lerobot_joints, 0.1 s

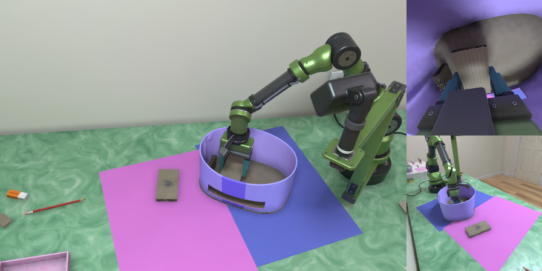R joints -47 34 -4 99 -7 53 98, 311 322 50, -2 6 -100, -96 -29 0, 66. Camera -122 1076 971, 44 -60 -67, -79 -61 2
{"j1.pos": -47.2, "j2.pos": 33.7, "j3.pos": -3.6, "j4.pos": 99.4, "j5.pos": -6.5, "j6.pos": 53.0, "j7.pos": 98.3, "grip.pos": 70}

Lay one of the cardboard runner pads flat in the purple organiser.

{"j1.pos": -46.9, "j2.pos": 36.3, "j3.pos": -3.2, "j4.pos": 99.8, "j5.pos": -4.9, "j6.pos": 49.3, "j7.pos": 98.7, "grip.pos": 67}
